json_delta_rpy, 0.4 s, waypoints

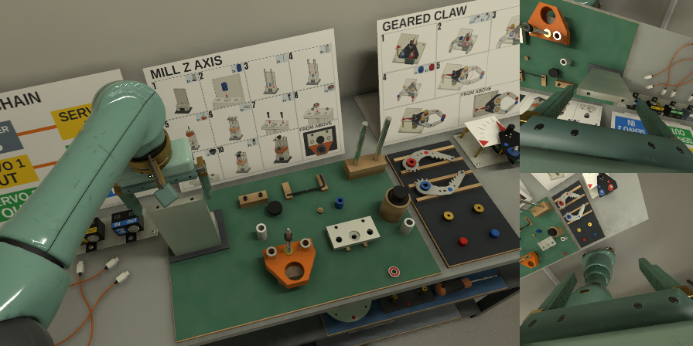R 423 -198 426, 0 0 -100, 0 -100 0, 110. L 457 485 221, 0 1 -100, -22 98 1, 110. Base. Camera 137 304 737, 58 5 -82, -2 -100 -7

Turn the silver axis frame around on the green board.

{"right": {"position": {"x": 0.1, "y": 0.0, "z": 0.0}}, "left": {"position": {"x": -0.4, "y": -0.3, "z": -48.5}, "rotation": {"roll": 0.0, "pitch": -0.1, "yaw": 0.0}}, "base": {"forward": 0.0, "left": -0.1, "turn_left": 0.0}}
